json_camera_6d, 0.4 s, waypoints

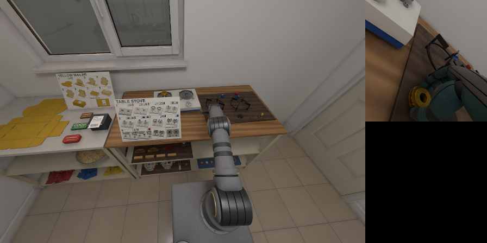R 226 -40 1004, 1 64 77, 31 -73 61, 37, tips 13 14 104, 20 63 105, 5 63 105. Base. Head -6 49. Camera 754, 0 -66 -75
{"arm": {"position": [0.226, -0.040, 1.004], "rotation": [-0.952, -0.230, 0.201, 0.305, -0.732, 0.610], "gripper": 0.037, "thumb": [0.013, 0.014, 0.104], "index": [0.020, 0.063, 0.105], "middle": [0.005, 0.063, 0.105]}, "base": [0.000, 0.000, 0.000], "head": [-0.099, 0.851]}

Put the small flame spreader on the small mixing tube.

{"arm": {"position": [0.240, -0.101, 0.940], "rotation": [-0.952, -0.230, 0.201, 0.305, -0.732, 0.609], "gripper": 0.022, "thumb": [0.015, 0.039, 0.098], "index": [0.018, 0.051, 0.103], "middle": [0.005, 0.051, 0.102]}, "base": [0.000, 0.000, 0.000], "head": [-0.100, 0.850]}
